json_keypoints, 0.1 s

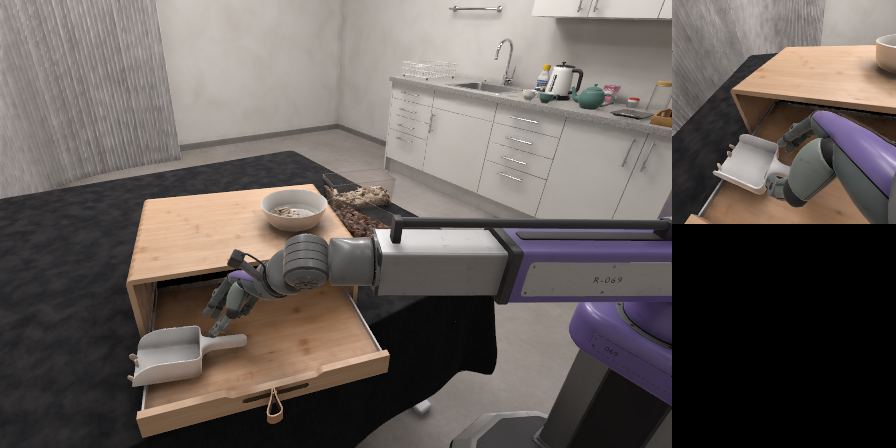R 710 -471 120, 65 -8 -76, -26 -96 -12, 43, tips 15 19 122, 23 77 123, 6 77 123, -9 32 78, -18 32 70. Camera 849 60 594, -53 -70 -47, -81 58 4
{"arm": {"points": [632.2, -461.1, 210.6, 718.1, -440.3, 123.5, 701.8, -501.0, 115.9], "thumb": [14.9, 18.5, 121.9], "index": [23.3, 76.8, 123.3], "middle": [5.9, 76.8, 123.3], "ring": [-9.1, 31.8, 78.0], "little": [-18.5, 32.1, 69.9]}}

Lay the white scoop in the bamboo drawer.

{"arm": {"points": [633.3, -457.0, 225.1, 720.4, -432.0, 138.6, 701.9, -501.0, 130.0], "thumb": [14.9, 13.7, 121.9], "index": [23.3, 79.9, 123.3], "middle": [5.9, 81.5, 123.2], "ring": [-9.2, 31.7, 77.4], "little": [-18.0, 32.2, 69.6]}}
